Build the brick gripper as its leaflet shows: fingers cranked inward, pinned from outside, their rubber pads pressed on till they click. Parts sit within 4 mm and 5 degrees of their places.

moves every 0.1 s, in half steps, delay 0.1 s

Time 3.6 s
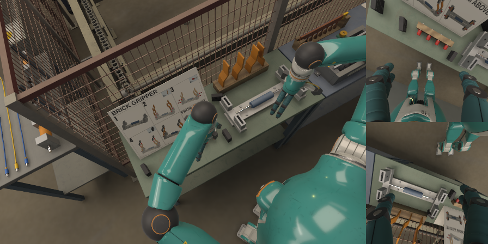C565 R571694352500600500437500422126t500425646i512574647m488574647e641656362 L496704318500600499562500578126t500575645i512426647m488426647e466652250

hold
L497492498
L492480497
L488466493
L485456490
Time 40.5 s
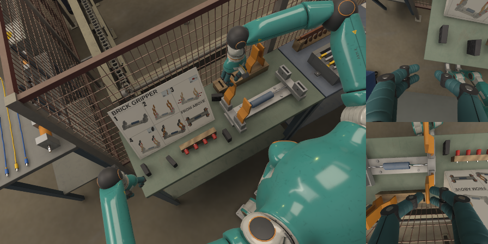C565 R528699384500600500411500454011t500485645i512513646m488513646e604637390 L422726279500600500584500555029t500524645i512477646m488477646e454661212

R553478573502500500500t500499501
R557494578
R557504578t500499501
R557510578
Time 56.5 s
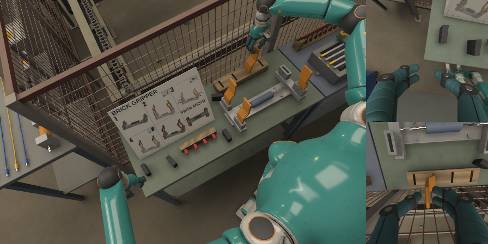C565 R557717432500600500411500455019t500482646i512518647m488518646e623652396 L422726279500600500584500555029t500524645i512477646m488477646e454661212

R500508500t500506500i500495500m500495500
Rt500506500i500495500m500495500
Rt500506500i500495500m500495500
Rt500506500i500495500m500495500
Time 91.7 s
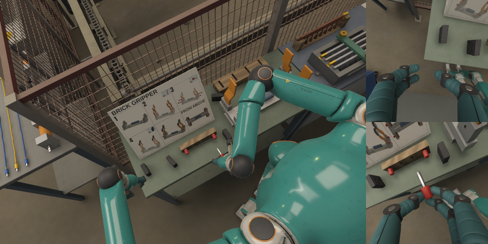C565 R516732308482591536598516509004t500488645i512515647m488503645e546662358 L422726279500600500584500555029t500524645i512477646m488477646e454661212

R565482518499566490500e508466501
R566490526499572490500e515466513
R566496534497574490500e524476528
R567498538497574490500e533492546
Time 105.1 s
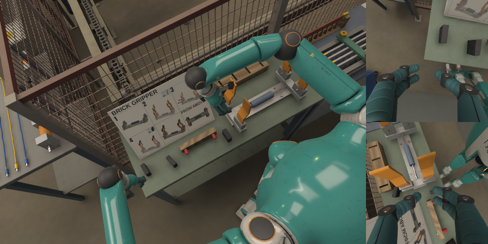C565 R511704350539591514531501405022t500480645i512519647m488519646e559646369 L422726279500600500584500555029t500524645i512477646m488477646e454661212

R430562445507434508500e445498426
R430560447505434508500e452516435
R432566444503434508500
R432564444503434510500
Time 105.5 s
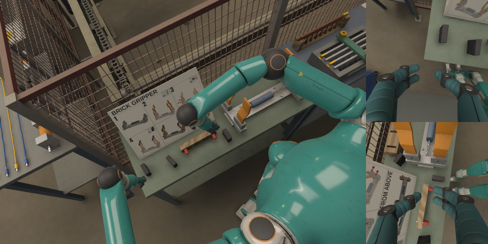C565 R496718338523591533573506432022t500480645i512519647m488519646e547648353 L422726279500600500584500555029t500524645i512477646m488477646e454661212

R434564446503434510500
R432564444503434508500
R434562446501434508500
R434562448499434510500
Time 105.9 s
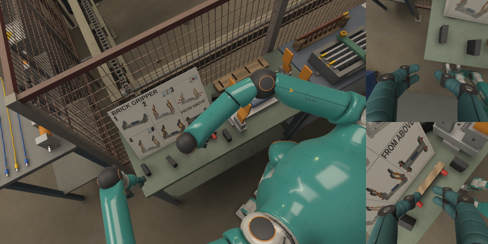C565 R482730328503591541595510469022t500480645i512519647m488519646e542655345 L422726279500600500584500555029t500524645i512477646m488477646e454661212

R439560454499438510500
R447560459499446508500
R470552476498470504500
R489542493
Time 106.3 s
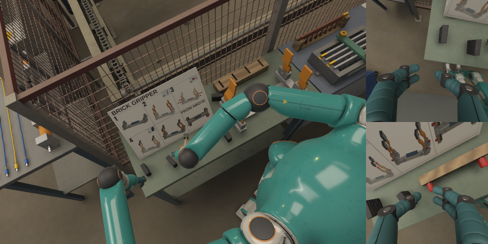C565 R470745318482591537598515512022t500480645i512519647m488519646e538665337 L422726279500600500584500555029t500524645i512477646m488477646e454661212

R498520500
R500506500
hold
hold
hold
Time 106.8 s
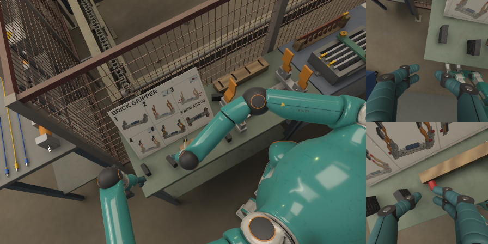C565 R469748318481591536598515512022t500480645i512519647m488519646e538667337 L422726279500600500584500555029t500524645i512477646m488477646e454661212

R502510506
R507520510
R507526514
R507526514
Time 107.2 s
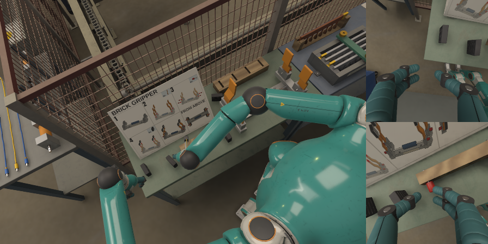C565 R470751320481591536598515512022t500480645i512519647m488519646e538669339 L422726279500600500584500555029t500524645i512477646m488477646e454661212

R505524514
R505520512500502500500t500503500i500496500m500496500
R502514506t500504500i500495500m500495500
Ri500495500
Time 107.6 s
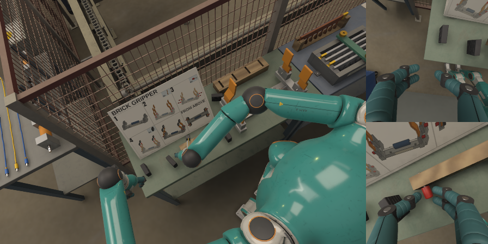C565 R471756322482591536598515511018t500482645i512517647m488517647e538671340 L422726279500600500584500555029t500524645i512477646m488477646e454661212

R500502500t500504500i500495500m500495500
Rt500504500i500495500m500495500
Rt500499500i500499500m500495500
Rm500495500
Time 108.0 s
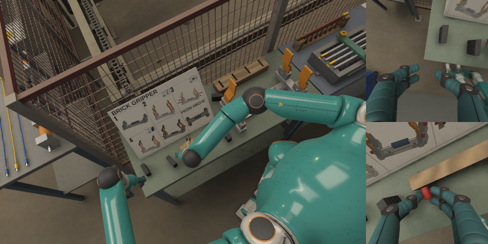C565 R471756322482591536598515511012t500484646i512514647m488512647e538671340 L422726279500600500584500555029t500524645i512477646m488477646e454661212

Ri500500499m500495500
Rm500495500
R500500500i500499500m500497500
Rt500506498i500495498m500496498
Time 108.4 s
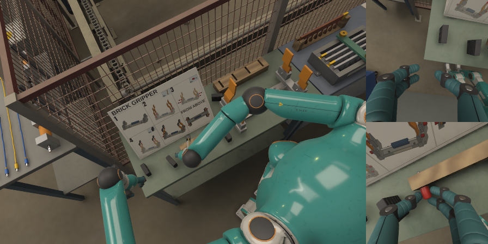C565 R471756322482591536598515511011t500482645i512514647m488508647e538671340 L422726279500600500584500555029t500524645i512477646m488477646e454661212

R502500498t500509497i500492498m500494497
R507500483t500510496i500492497m500494496
R514500469t500510496i500490496m500494497
R517498461t500511496i500488496
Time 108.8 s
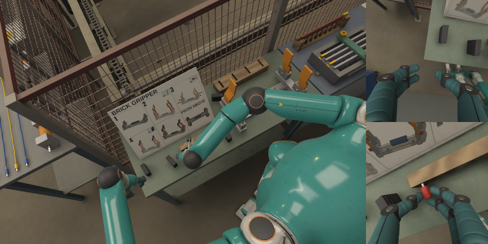C565 R472756320482591536598515511006t500485644i512513647m488504645e538671340 L422726280500600500584500555029t500524645i512477646m488477646e454661212

R521498460i500488495m500497499
R534494474498512502500t500511496i500487495m500497499
R547486491496528504500
R565476514494548506500t500512495i500486494m500496499
